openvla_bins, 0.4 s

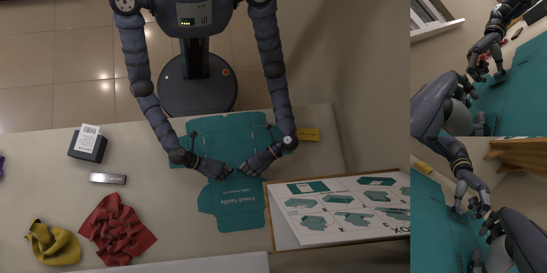R 82 143 1257, 50 37 78, 81 12 -58, 14, tips 17 27 106, 17 66 108, 6 44 72, -10 41 65, -21 39 59. L 155 135 1260, -45 48 75, 72 -31 62, 13, tips 17 -27 107, 17 -66 108, 6 -44 71, -10 -41 65, -21 -39 59. Base. Camera 1279, 0 -24 -97

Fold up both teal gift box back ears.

103 126 103 138 98 136 85 128 119 127 127 135 128 128 127 129 128 128 128 128 128 128 154 120 104 146 156 121 82 127 135 125 127 123 128 128 128 130 128 128 128 128 128 128 128 128 128
